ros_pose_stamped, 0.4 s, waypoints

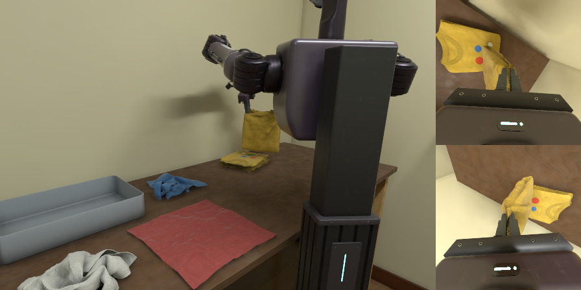R 630 -29 1079, 51 8 -86, -79 44 -43, 5. L 712 112 1080, 37 -21 -90, 79 -44 43, 6. Base. Camera -784 386 1271, 97 -8 -25, -7 -100 2
right_pose: {position: {x: 0.6303, y: -0.0285, z: 1.0794}, orientation: {x: -0.517, y: 0.813, z: -0.108, w: 0.246}}
right_gripper: {position: 0.0048}
left_pose: {position: {x: 0.7125, y: 0.1123, z: 1.0798}, orientation: {x: 0.840, y: 0.496, z: 0.108, w: 0.191}}
left_gripper: {position: 0.0063}
base: {forward: 0.0000, left: 0.0000, turn_left: 0.000}

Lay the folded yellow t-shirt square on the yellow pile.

right_pose: {position: {x: 0.6833, y: 0.0119, z: 1.0694}, orientation: {x: -0.476, y: 0.820, z: -0.164, w: 0.273}}
right_gripper: {position: 0.0000}
left_pose: {position: {x: 0.7764, y: 0.1433, z: 1.0697}, orientation: {x: 0.848, y: 0.451, z: 0.158, w: 0.230}}
left_gripper: {position: 0.0065}
base: {forward: 0.0000, left: -0.0001, turn_left: 0.000}
